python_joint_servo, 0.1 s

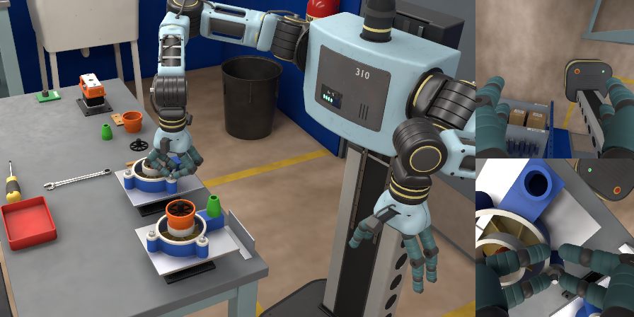R joints 106 55 -114 112 95 -76 -66, 443 -218 940, 0 1 -100, -51 86 1, 6, tips 19 -11 110, 19 11 109, -19 12 109, -19 -12 109. L joints 128 83 -115 124 -79 98 -50, 372 333 1046, 0 0 -100, 0 -100 0, 112, tips 19 66 131, 19 -66 131, -19 -66 131, -19 66 131. Torso joints 704. Base. Camera 1029 686 1682, -55 -64 -54, -77 64 3
right.servo_j([1.842, 0.953, -1.985, 1.949, 1.652, -1.332, -1.152])
right.gripper.move(0.006)
right.move_thumb(0.019, -0.011, 0.110)
right.move_index(0.019, 0.011, 0.109)
right.move_middle(-0.019, 0.012, 0.109)
right.move_ring(-0.019, -0.012, 0.109)
left.servo_j([2.241, 1.455, -2.015, 2.160, -1.385, 1.714, -0.869])
left.gripper.move(0.112)
left.move_thumb(0.019, 0.066, 0.131)
left.move_index(0.019, -0.066, 0.131)
left.move_middle(-0.019, -0.066, 0.131)
left.move_ring(-0.019, 0.066, 0.131)
torso.move(0.704)
base.move(0.000, 0.000, 0.000)

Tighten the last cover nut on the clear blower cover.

right.servo_j([1.840, 0.950, -1.985, 1.947, 1.652, -1.331, -1.132])
right.gripper.move(0.000)
right.move_thumb(0.019, -0.006, 0.110)
right.move_index(0.019, 0.006, 0.109)
right.move_middle(-0.019, 0.013, 0.109)
right.move_ring(-0.019, -0.013, 0.109)
left.servo_j([2.240, 1.454, -2.015, 2.159, -1.385, 1.714, -0.869])
